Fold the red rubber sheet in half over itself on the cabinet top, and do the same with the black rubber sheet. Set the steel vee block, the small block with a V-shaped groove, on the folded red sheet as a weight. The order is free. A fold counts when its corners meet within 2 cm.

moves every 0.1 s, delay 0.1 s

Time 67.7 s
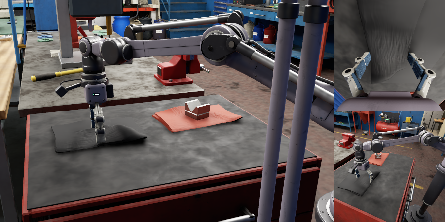C520 R458598470502600494469507595096

R502486493
R501490496
hold
hold
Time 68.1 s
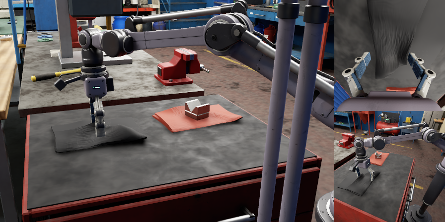C520 R459593467502600493469507595096

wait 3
R500494502500500500479
R500488503500500500460
R499488504500500500460
R499492504500500500460
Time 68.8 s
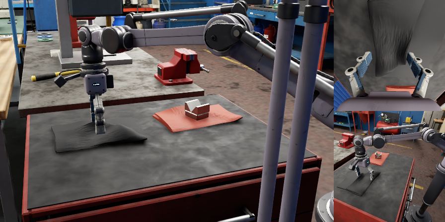C520 R459590468502600493469507595083

R499498503500500500474
R499502503500500500473
R499506502
R499507502
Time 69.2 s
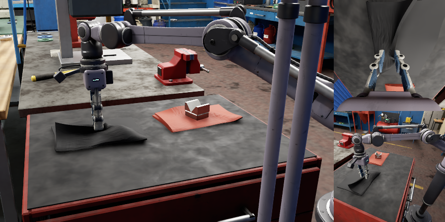C520 R458589470502600493469507595017

R499505501
hold
hold
hold
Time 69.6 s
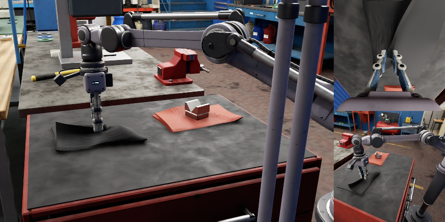C520 R458591470502600493469507595016

hold
hold
hold
hold
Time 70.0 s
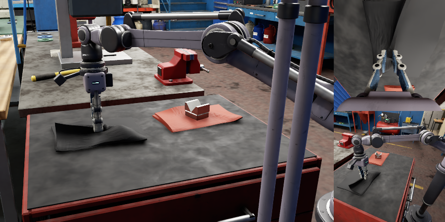C520 R458591470502600493469507595016

hold
R498501506501500500500
R497502510502500501492
R498503508502500501484
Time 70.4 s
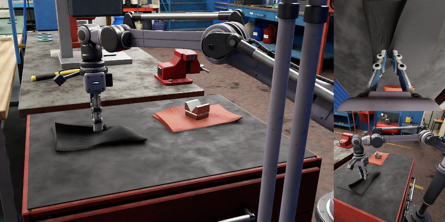C520 R457591471502600494469506595016

R499502504
R500501502500500500500
hold
hold
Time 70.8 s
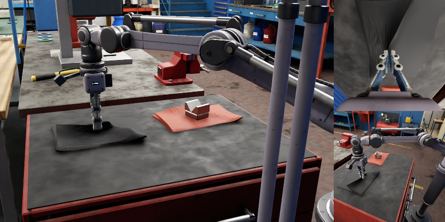C520 R457591473501600495469505595003

hold
hold
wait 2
R500494499501500500500
R500488498
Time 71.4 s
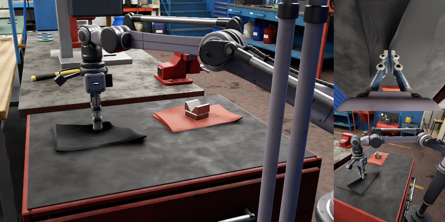C520 R457591473501600495469505595003

R500482497
R501478495
R502475493
R503474491499500500500
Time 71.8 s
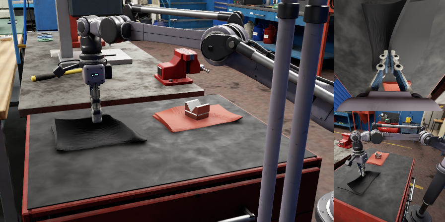C520 R457584472501600496469504595003

R503477490498500500500
R503480490497500499500
R503484491
R503488492498500499500
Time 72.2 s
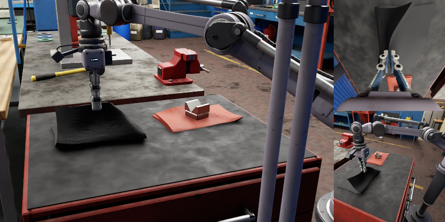C520 R458574468502600493469507595003

hold
hold
R500500500
hold
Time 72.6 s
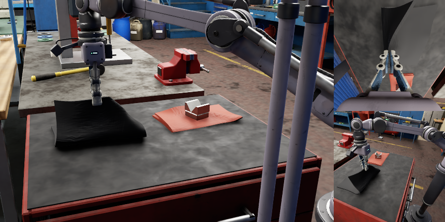C520 R459571466503600492470509595003

hold
hold
hold
hold
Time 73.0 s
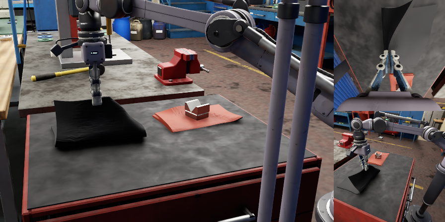C520 R459571466503600492470509595003

hold
hold
R499505499505503502500
R498511498511506503500
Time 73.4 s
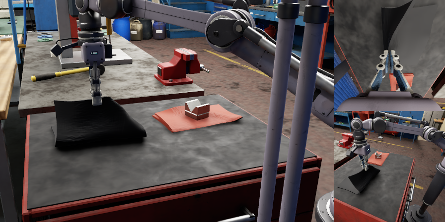C520 R459571466503600492470509595003

R497514497514508504500
R497516498514508505500
R497519499512508505500
R496521500511507505500
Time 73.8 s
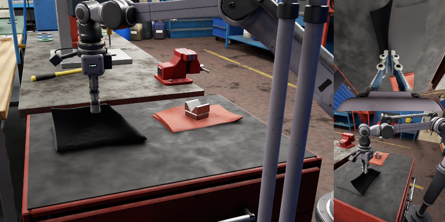C520 R458577465497599510480490597003

R496520501509505504500
R497517501506504503500
R497514502503502502500
R497511501502501501500
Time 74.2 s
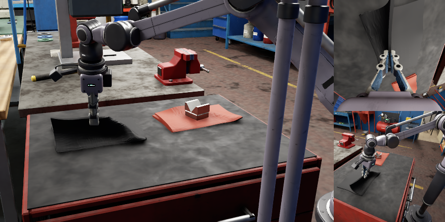C520 R457585465492597522488477597003

R499507501
hold
hold
hold
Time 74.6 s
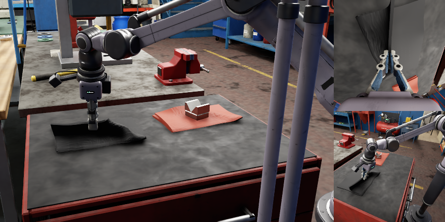C520 R456588466491596525490474596003

hold
hold
hold
hold
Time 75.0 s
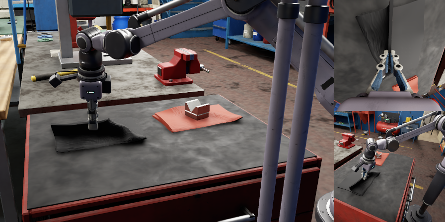C520 R456588466491597525490474596003

hold
R502498495
R505495490500499500500
R507493485
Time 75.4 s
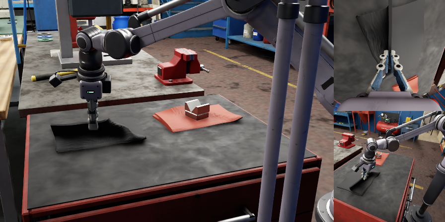C520 R456588465491597525490474596003

R508492483501498499500
R509494479501497499500
R510496476501496499500
R510498477501496499500
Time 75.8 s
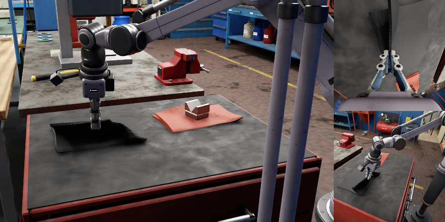C520 R460585458491596526487473595003

R509499480501497499500
R507499484500497499500
R505499488500497499500
R503500494
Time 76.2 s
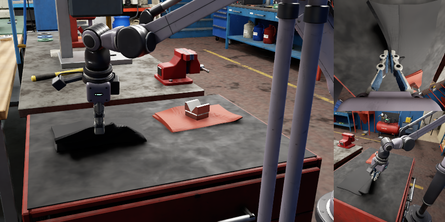C520 R464584449491596526482472594003

R501500498
hold
hold
hold
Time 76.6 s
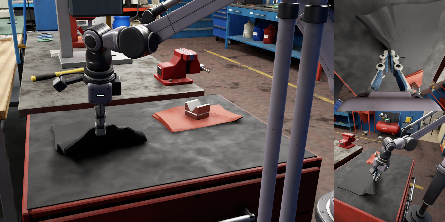C520 R464584448491596526480473594003

hold
hold
hold
hold
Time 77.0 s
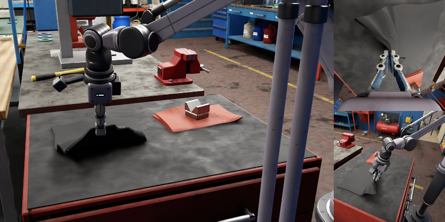C520 R464584448491596526480473594003

R499495502497499498500
R499490504492498497500
R498486508488498496500
R498483511487498495500
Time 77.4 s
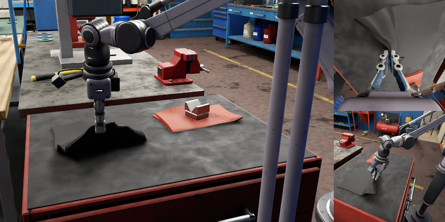C520 R464582448493598521479478595003

R497480514487497495500
R496479517488497496500
R494480522492497498500
R492482527495496499500
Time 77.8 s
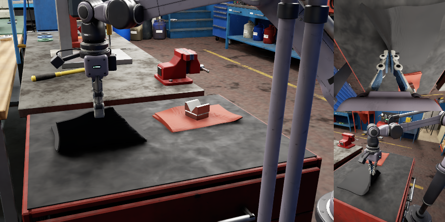C520 R463573454500600502474498597003

R491486530
R491490531500497500500
R492495532506497502500
R492499532511497504500
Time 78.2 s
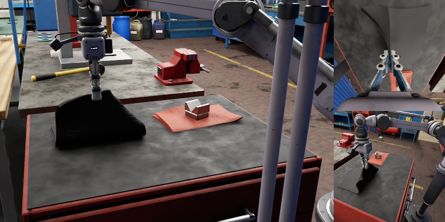C520 R459567467501600498470502595003

R492502531513497504500
R493502529513497504500
R494503526512498503500
R495503522510499503500
